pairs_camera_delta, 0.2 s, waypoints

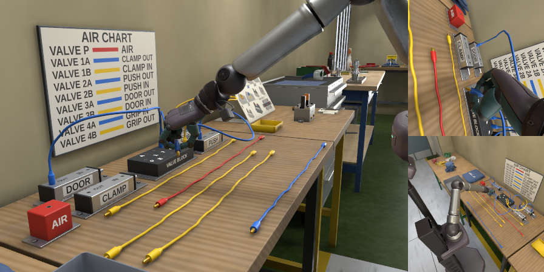R -74 35 970, -16 80 57, -97 -2 -25, 3, tips 18 34 106, 19 58 109, 7 45 63, -10 43 56, -22 42 51. Base. Camera 366, -2 -97 -24

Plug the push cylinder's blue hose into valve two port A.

position x=-21 y=-25 z=+52 rotation rx=+11.5 ry=-2.7 rz=+1.8 grip=-3 thumb thumb_x=+1 thumb_y=+8 thumb_z=-4 index index_x=+2 index_y=-9 index_z=-5 middle middle_x=+0 middle_y=+0 middle_z=+0 ring ring_x=+0 ring_y=+0 ring_z=+0 little little_x=+0 little_y=+0 little_z=+0 | base forward=+0 left=+0 turn_left=+0.0
